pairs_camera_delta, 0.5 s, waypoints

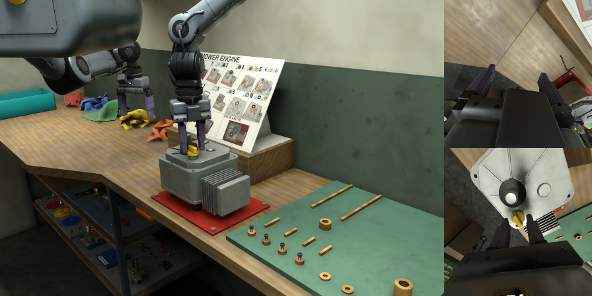R -76 -5 1003, 4 94 34, 95 -13 27, 36. L -291 -120 1325, 4 94 34, 94 8 -34, 94. Base. Camera 521, -4 -94 -34

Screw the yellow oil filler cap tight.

R: position x=+0 y=-1 z=+0 rotation rx=-0.7 ry=-17.4 rz=-6.4 grip=-34 | L: position x=+0 y=+0 z=+0 rotation rx=+0.0 ry=+0.0 rz=+0.0 | base forward=+0 left=+0 turn_left=+0.0
